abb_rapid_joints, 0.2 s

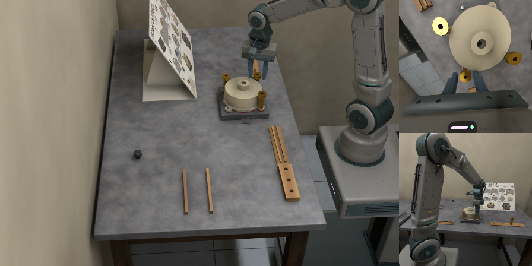R joints 51 9 14 116 -3 56 -107, 376 -249 91, -2 0 -100, 95 -31 -1, 36. Torso joints 409. Base. Camera 657 1277 1161, -4 -75 -66, -100 5 0
MoveAbsJ [50.5,8.7,13.8,115.8,-3.3,56.4,-107.1], vmax, fine, tool0;
g_MoveTo 36.4;
Set_torso [409.4];
Set_base [0.0,0.0,0.0];

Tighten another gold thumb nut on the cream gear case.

MoveAbsJ [50.5,8.6,13.8,115.9,-3.2,56.2,-107.1], vmax, fine, tool0;
